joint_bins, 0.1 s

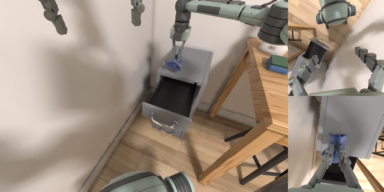R joints 94 44 -99 57 91 -84 -121, 697 -409 701, 7 -8 -99, -72 -70 0, 13. L joints 144 14 -107 95 -38 87 -109, 406 -39 973, 0 0 -100, 0 100 0, 116. Torso joints 187. Camera 145 -27 1050, 67 -23 -71, -33 -94 0

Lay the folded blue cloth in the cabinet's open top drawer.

129 134 129 141 133 123 134 17 129 127 129 125 129 131 127 255 128
